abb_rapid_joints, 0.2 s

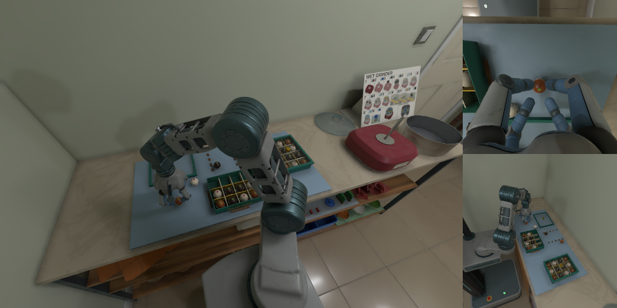R joints 25 -79 22 105 0 53 8, 437 238 66, 0 0 -100, 69 72 0, 36, tips 0 -27 157, 27 0 157, 0 28 157, -28 0 157. Torso joints 513. Base. Camera 17 140 705, 66 -20 -73, -29 -96 0
MoveAbsJ [25.2,-78.7,22.4,104.9,-0.2,52.7,7.7], vmax, fine, tool0;
g_MoveTo 36.0;
Set_thumb [0.0,-27.4,157.4];
Set_index [27.3,0.0,157.3];
Set_middle [0.0,27.5,157.3];
Set_ring [-27.7,0.0,157.2];
Set_torso [512.6];
Set_base [0.0,0.0,0.0];

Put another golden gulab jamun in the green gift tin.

MoveAbsJ [25.3,-78.8,23.2,105.3,-0.2,51.4,7.7], vmax, fine, tool0;
g_MoveTo 36.2;
Set_thumb [0.0,-27.5,157.3];
Set_index [28.1,0.0,157.3];
Set_middle [0.0,27.4,157.3];
Set_ring [-27.4,0.0,156.9];
